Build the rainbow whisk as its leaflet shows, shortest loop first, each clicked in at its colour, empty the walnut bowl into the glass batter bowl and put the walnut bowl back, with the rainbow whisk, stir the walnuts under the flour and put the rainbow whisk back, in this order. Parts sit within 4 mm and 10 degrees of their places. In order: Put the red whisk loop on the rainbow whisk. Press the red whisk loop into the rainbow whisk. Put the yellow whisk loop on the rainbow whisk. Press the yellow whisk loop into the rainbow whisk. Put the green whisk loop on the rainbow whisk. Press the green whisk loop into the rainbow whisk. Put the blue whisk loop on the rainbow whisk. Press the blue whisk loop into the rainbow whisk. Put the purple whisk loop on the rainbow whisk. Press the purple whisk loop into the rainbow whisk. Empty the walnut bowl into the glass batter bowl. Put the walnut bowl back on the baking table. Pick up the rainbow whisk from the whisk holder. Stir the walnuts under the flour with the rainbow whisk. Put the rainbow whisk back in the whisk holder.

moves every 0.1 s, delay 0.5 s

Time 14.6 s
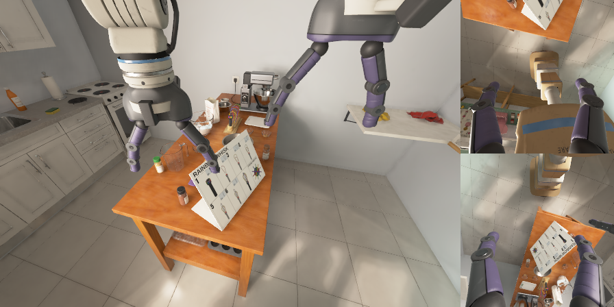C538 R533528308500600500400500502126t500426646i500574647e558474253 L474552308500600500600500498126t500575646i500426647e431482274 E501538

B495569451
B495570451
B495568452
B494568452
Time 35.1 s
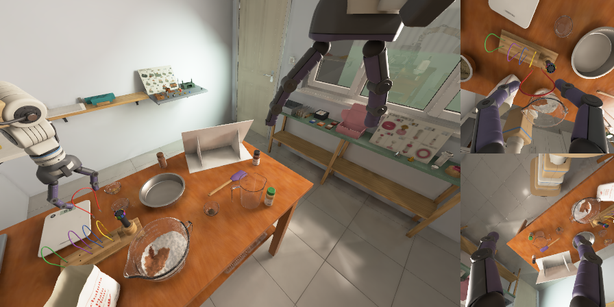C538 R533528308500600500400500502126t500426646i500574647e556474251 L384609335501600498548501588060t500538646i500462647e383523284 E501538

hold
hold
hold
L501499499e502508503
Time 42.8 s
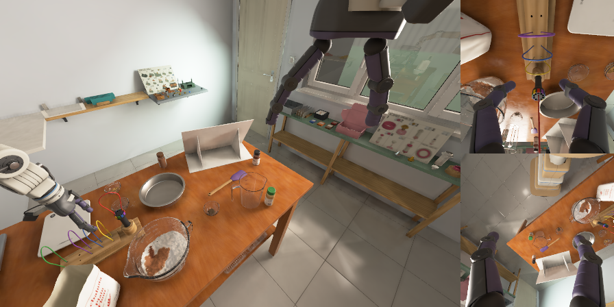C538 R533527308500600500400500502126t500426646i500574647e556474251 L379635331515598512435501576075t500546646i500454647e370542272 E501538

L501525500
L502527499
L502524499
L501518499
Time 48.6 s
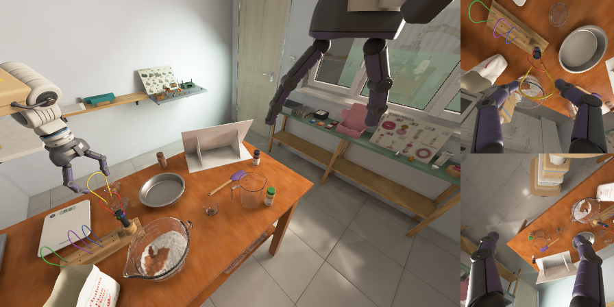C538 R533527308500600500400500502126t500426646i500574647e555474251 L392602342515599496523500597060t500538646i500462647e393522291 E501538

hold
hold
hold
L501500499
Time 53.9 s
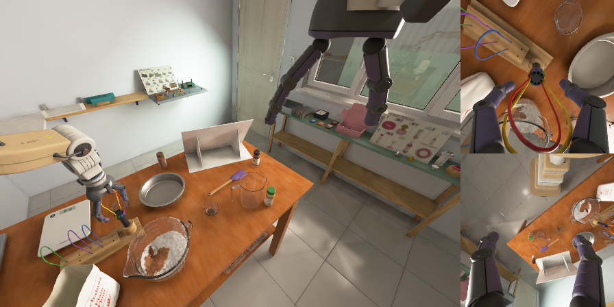C538 R533527308500600500400500502126t500426646i500574647e555474251 L392637343501600501523499597077t500547646i500454647e391542293 E501538

L501451497500487500500
L498444494500483500500
L493447490500480500500e495472492
L480461479499476499500e484476482
L466479468499473498500e473486473
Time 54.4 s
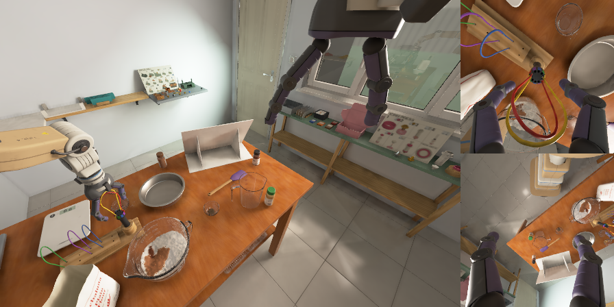C538 R533527308500600500400500502126t500426646i500574647e555474251 L392634343501600500519500598076t500546646i500454647e391540293 E501538

L459497462499474497500e467499467
L459509462500477497500e469509468
L463520465500482499500e475515473
L467527469500486500500
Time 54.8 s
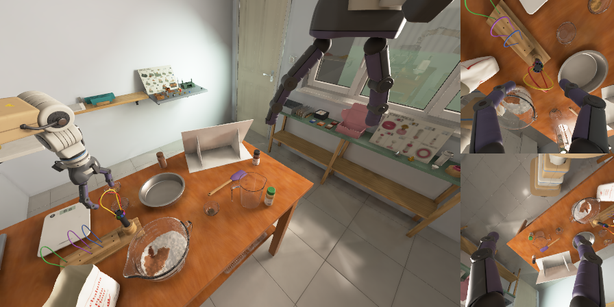C538 R533527307500600500400500502126t500426646i500574647e555474251 L391613341501600501496499600075t500546646i500454647e386529288 E501538

L470531471500488500500
L469533471500489500500
L471531472500490500500
L472529474500491501500
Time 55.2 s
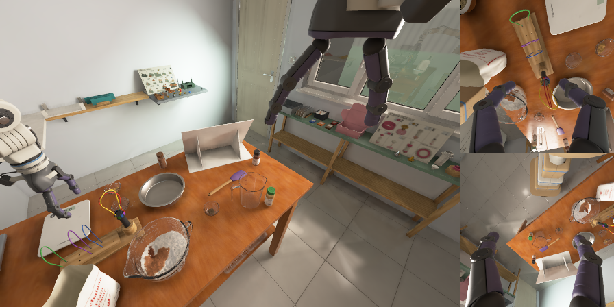C538 R533527308500600500400500502126t500426646i500574647e555474251 L375610328504600502460500592075t500546646i500454647e373527274 E501538

L478523479500493501500e493516490
L486514485500495501500
L494507491
L499501497501499500500
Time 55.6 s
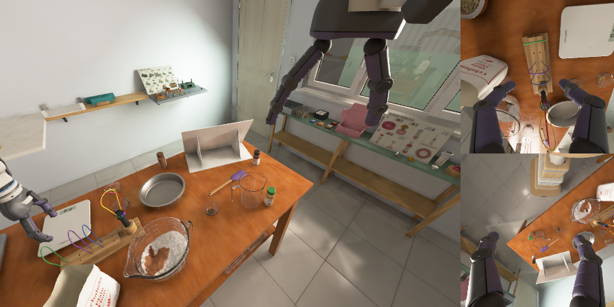C538 R533527308500600500400500502126t500426646i500574647e556474251 L361623316504600502444501583075t500546646i500454647e365535264 E501538

hold
hold
L502506499
L501516500
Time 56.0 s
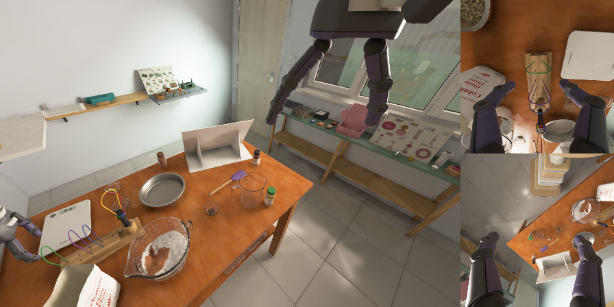C538 R533527308500600500400500502126t500426646i500574647e556474252 L352634308504600502435501576075t500546646i500454647e363541259 E501538

L501522501
L501523500501501500500
L501521499
L501517499
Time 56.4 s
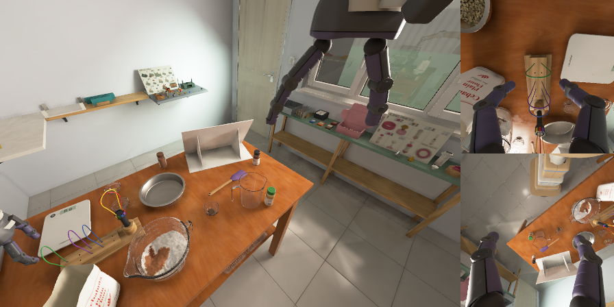C538 R533527308500600500400500502126t500426646i500574647e556474252 L351635307504600503435500576075t500546646i500454647e362541258 E501538

L502509499
hold
hold
hold
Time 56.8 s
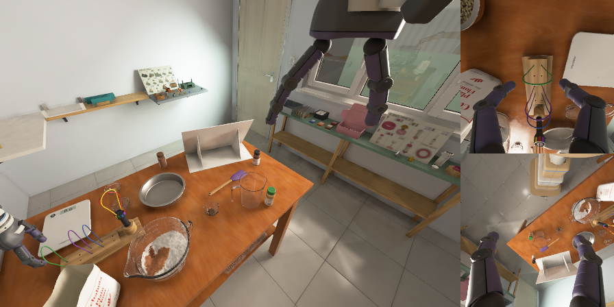C538 R533527308500600500400500502126t500426646i500574647e556474252 L351644308504600503435501576075t500546646i500454647e364544261 E501538

L501498498
Lt500495500i500506500
Lt500489500i500512500
Lt500489500i500512500
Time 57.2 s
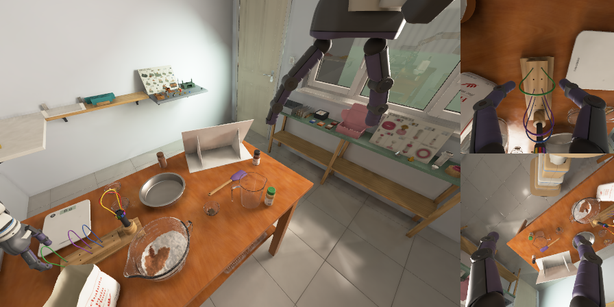C538 R533527308500600500400500502126t500426646i500574647e556474251 L351649308504600503435500576075t500546646i500454647e365547263 E501538

Lt500498500i500504500
Lt500499499i500503499
hold
Lt500497499i500504499
Lt500497500
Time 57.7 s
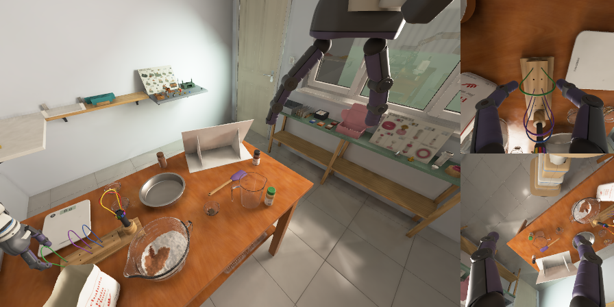C538 R533527308500600500400500502126t500426646i500574647e556474252 L351649308504600503435500576061t500539646i500461647e364547262 E501538

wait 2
L501490498
L501482498
L501474498
L502469498
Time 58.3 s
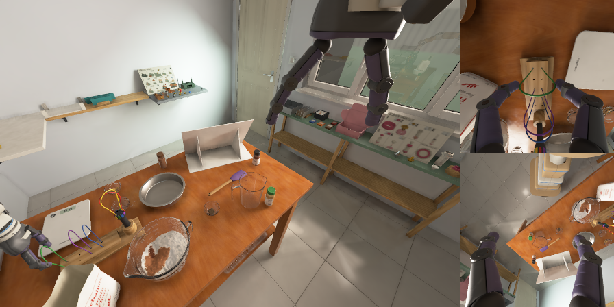C538 R533527308500600500400500502126t500426646i500574647e556474252 L351649308504600503435500576060t500539646i500462646e364547262 E501538

L502457499499500501500
L503448500
L504441501498500501500
L505440501497500501500e504476505
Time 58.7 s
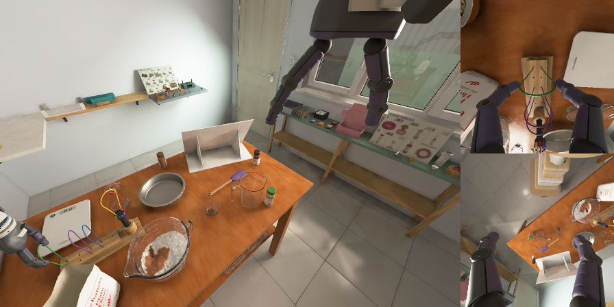C538 R533527308500600500400500502126t500426646i500574647e556474251 L351644307504600503435500576060t500539646i500462646e364545261 E501538

L509443505497501501500e509465512
L515445511498502501500e514458516
L525455518498505501500e519461522
L534465525499507501500e523468528
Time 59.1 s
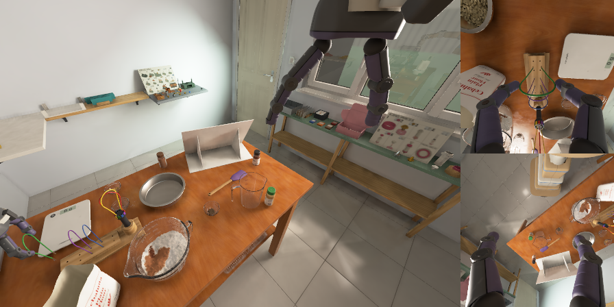C538 R533527308500600500400500502126t500426646i500574647e556474252 L351626308503600503435499576060t500539646i500462646e362540257 E501538

L539472529499508500500
L540473530500508500500
L538474529500508500500
L538475529500508500500
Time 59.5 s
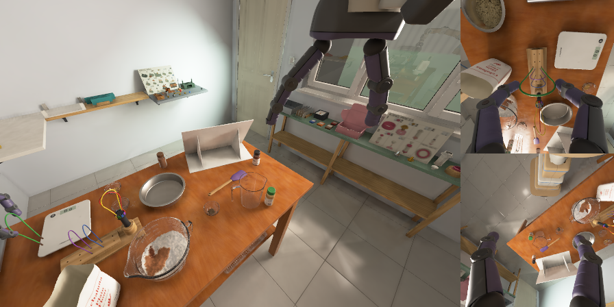C538 R533527308500600500400500502126t500426646i500574647e556474252 L355604312501600501437500578060t500539646i500462646e364527259 E501538

L537478527500508499500e537483529
L535481525500507499500
L529486521501506500500
L524493517501505500500
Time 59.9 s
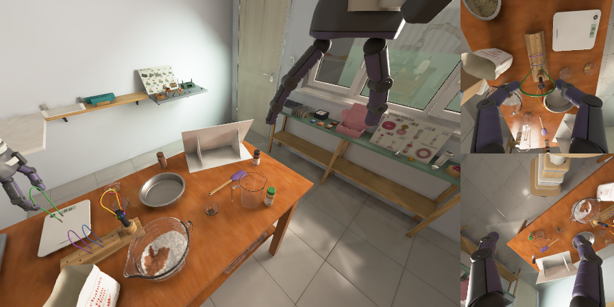C538 R533527308500600500400500502126t500426646i500574647e555474251 L370592324500600500446500584060t500539646i500462646e374516269 E501538

L520497514500505500500
L517499511500504500500
L511499506
hold
